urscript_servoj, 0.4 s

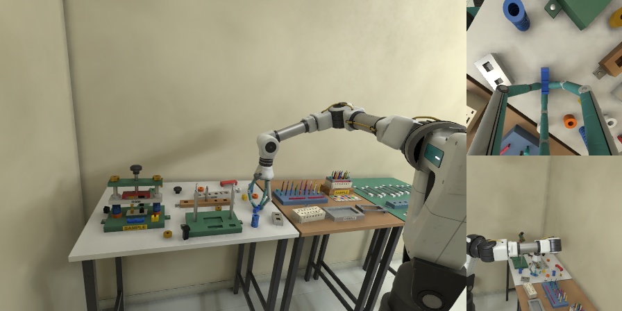R joints 103 53 -123 93 -84 65 -111, 524 -276 15, 0 0 -100, 84 -54 0, 15, tips 0 -12 199, 13 8 199, -12 7 199. Torso joints 358. Base. Camera 231 610 515, 44 -85 -28, -87 -48 10
servoj([1.7914, 0.9245, -2.1522, 1.6192, -1.4736, 1.1365, -1.9320])
rq_move(233)
set_thumb([0.000, -0.012, 0.199])
set_index([0.013, 0.008, 0.199])
set_middle([-0.012, 0.007, 0.199])
set_torso([0.358])
set_base([0.000, 0.000, 0.0000])

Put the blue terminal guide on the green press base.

servoj([1.8213, 0.9310, -2.1440, 1.6385, -1.4664, 1.1702, -1.9143])
rq_move(254)
set_thumb([0.000, -0.005, 0.197])
set_index([0.004, 0.003, 0.196])
set_middle([-0.003, 0.002, 0.196])
